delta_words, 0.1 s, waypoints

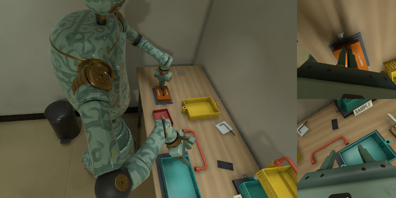R 225 719 343, 63 77 -13, -19 -1 -98, 69. L 144 812 898, 0 100 -2, 88 -1 -48, 7. Base. Camera 861, 5 73 68, 100 -7 0

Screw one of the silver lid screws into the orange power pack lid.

R right 1 down 1 away 1 L right 1 away 1 cw 30 tipright 1 close 7 B500500499
